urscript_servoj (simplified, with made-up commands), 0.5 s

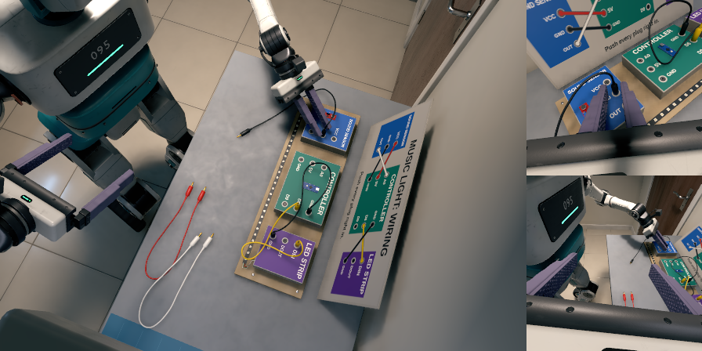R joints 54 64 -16 114 -39 90 -37, 315 -169 357, -15 86 -49, 99 16 -4, 128. L joints 9 58 -19 122 -147 53 33, 542 294 68, 78 -16 -61, -20 -98 0, 23. Torso joints 344. Camera 732 -214 1071, -21 28 -94, 78 63 2
right: servoj([0.9368, 1.1257, -0.2839, 1.9907, -0.6883, 1.5784, -0.6492])
right: rq_move(0)
left: servoj([0.1502, 1.0105, -0.3256, 2.1336, -2.5660, 0.9277, 0.5682])
left: rq_move(209)
set_torso([0.344])

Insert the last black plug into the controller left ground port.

right: servoj([0.9372, 1.1247, -0.2849, 1.9895, -0.6893, 1.5788, -0.6495])
left: servoj([0.2284, 1.1956, -0.2767, 2.2480, -2.2667, 1.0318, 0.4542])
left: rq_move(195)
